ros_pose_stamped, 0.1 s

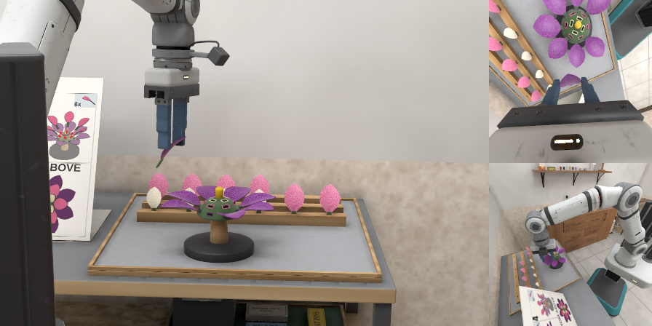R 541 -351 181, -6 4 -100, -73 68 7, 41. Camera -757 -1 464, 91 -34 -23, -34 -94 1
pose: {position: {x: 0.5405, y: -0.3510, z: 0.1807}, orientation: {x: 0.399, y: -0.916, z: -0.033, w: 0.019}}
gripper: {position: 0.0414}

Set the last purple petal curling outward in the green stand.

pose: {position: {x: 0.5049, y: -0.3460, z: 0.1784}, orientation: {x: 0.214, y: -0.974, z: -0.056, w: -0.041}}
gripper: {position: 0.0389}
